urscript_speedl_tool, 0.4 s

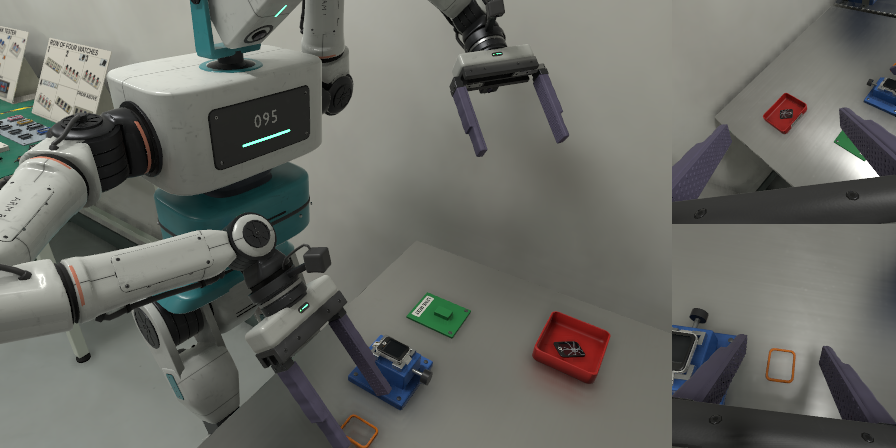R 35 512 386, 56 72 -40, -58 0 -81, 86. L 301 277 720, 21 63 -75, -98 10 -18, 128. Base. Camera 556, 0 52 85, 100 -1 0

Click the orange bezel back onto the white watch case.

speedl(in_tool([-0.030, 0.000, 0.031, 0.00, 0.00, 0.00]), a=5) # right
rq_move(160) # right
speedl(in_tool([0.000, 0.000, 0.000, 0.00, 0.00, 0.00]), a=5) # left
rq_move(0) # left
set_base([0.000, 0.000, 0.000])
